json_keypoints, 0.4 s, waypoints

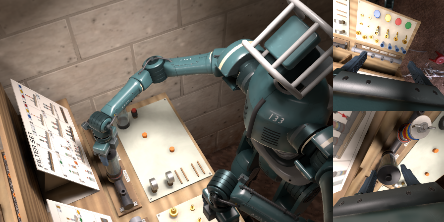R 557 -306 197, 1 0 -100, -73 -68 0, 64. L 406 199 413, 0 0 -100, 0 100 0, 110. Base. Camera 721 586 1530, -27 -57 -78, -88 48 -5
{"right": {"points": [556.4, -305.7, 316.8, 587.9, -277.2, 197.0, 526.2, -334.3, 196.7]}, "left": {"points": [406.1, 198.9, 533.3, 406.1, 263.9, 413.3, 406.1, 133.9, 413.2]}, "base": [0.0, 0.0, 0.000]}

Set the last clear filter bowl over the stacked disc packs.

{"right": {"points": [553.6, -309.9, 374.0, 587.2, -278.4, 254.1, 521.2, -341.6, 253.8]}, "base": [0.1, -0.1, 0.000]}
